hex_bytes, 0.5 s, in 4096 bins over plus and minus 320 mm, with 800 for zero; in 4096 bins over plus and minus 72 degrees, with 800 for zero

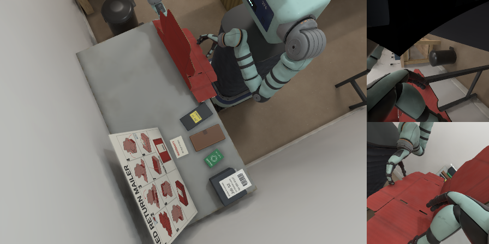R -83 889 629, 1 100 0, 46 0 -89, 72, tips 13 -3 105, 18 81 106, 3 82 105. L 108 1003 571, -57 75 -35, 49 -3 -87, 72, tips 13 3 105, 17 -82 105, 4 -82 105. Base. Camera 1772, 0 98 18, 100 0 0

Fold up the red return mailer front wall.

7CA95B8B57EF7FC8000117FF78F7D980086D7D280086E7DF8008008008008008001A7800800800800800800800800800800800800
